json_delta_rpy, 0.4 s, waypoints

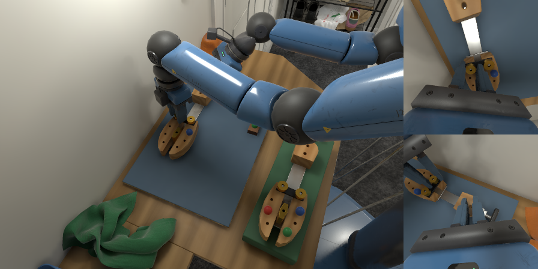R 594 -59 73, 59 40 -70, 56 -83 1, 13. L 617 72 65, 0 0 -100, -89 46 0, 26. Base. Camera 320 488 672, 28 -51 -82, -91 -40 -6

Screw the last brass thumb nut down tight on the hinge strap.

{"right": {"position": {"x": -0.5, "y": -0.4, "z": -4.2}, "rotation": {"roll": -0.2, "pitch": 0.5, "yaw": 0.0}}, "left": {"position": {"x": 0.4, "y": 0.2, "z": -0.2}, "rotation": {"roll": -0.4, "pitch": -0.1, "yaw": 44.0}, "grip": 0.01}, "base": {"forward": 0.1, "left": 0.0, "turn_left": 0.0}}
